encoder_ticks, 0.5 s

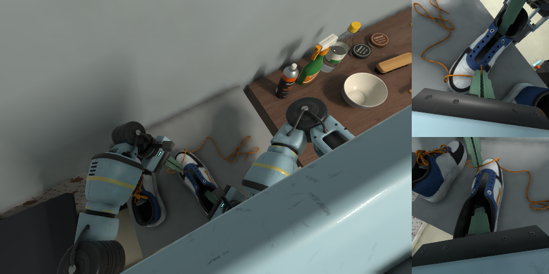R joints 93 21 -102 136 -161 96 95, 373 -7 78, 65 23 -72, 34 -94 0, 0. L joints 103 7 -89 52 -66 98 -105, 510 27 86, -53 -21 -82, -48 87 8, 3. Torso joints 439. Base. Camera 307 -37 744, 33 -11 -94, -59 -80 -11
3103,2282,885,3594,220,3136,3129,0,3214,2131,1039,2636,1294,3159,858,3,439,0,0,2048

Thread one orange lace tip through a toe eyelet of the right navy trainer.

3103,2281,885,3594,220,3136,3129,0,3217,2156,1031,2720,1275,3117,924,6,439,0,0,2048
